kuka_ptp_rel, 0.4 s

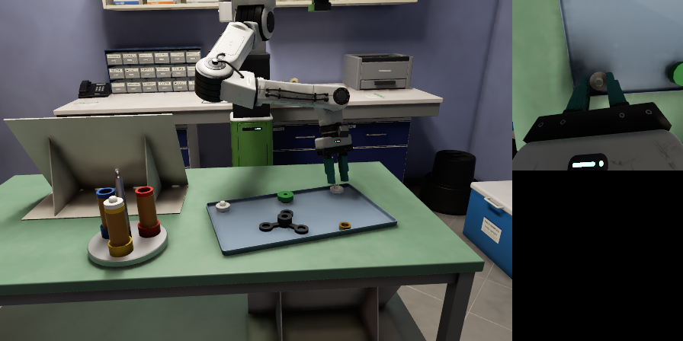R joints 28 70 -109 117 -135 79 80, 670 210 52, 31 10 -95, 29 -96 0, 33. Torso joints 540. Base. Camera 1651 -84 470, -93 5 -36, 7 100 -2

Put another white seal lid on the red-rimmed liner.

PTP_REL {A1 -0.34, A2 -0.88, A3 -1.06, A4 -1.17, A5 -1.50, A6 -0.52, A7 0.08}
GRIP(8.7)
